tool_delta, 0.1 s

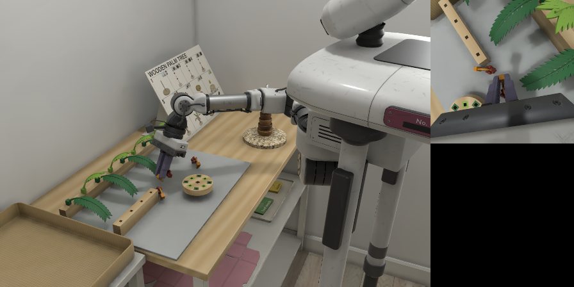R -175 709 1165, -32 90 -29, -68 0 73, 11. Base. Camera 774, 0 46 89, 100 1 0

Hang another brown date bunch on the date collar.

R485501458491504518489
